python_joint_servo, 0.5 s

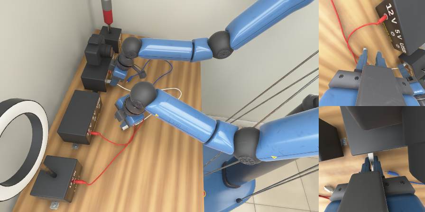R joints -8 26 63 -3 -68 8, 666 -148 44, 37 0 -93, 0 -100 0, 13. L joints -17 16 86 0 -81 63, 588 57 80, 34 -10 -93, 65 -69 32, 28. Torso joints 793. Base. Camera 482 405 731, -4 -56 -83, -99 -10 11
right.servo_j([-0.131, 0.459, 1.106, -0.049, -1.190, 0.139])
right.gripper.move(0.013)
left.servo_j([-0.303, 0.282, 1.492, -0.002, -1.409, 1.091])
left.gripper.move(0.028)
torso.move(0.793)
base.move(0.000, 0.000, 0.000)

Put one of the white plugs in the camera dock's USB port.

right.servo_j([-0.135, 0.439, 1.144, -0.054, -1.198, 0.142])
right.gripper.move(0.000)
left.servo_j([-0.303, 0.282, 1.494, -0.002, -1.410, 1.091])
base.move(0.001, 0.000, 0.001)
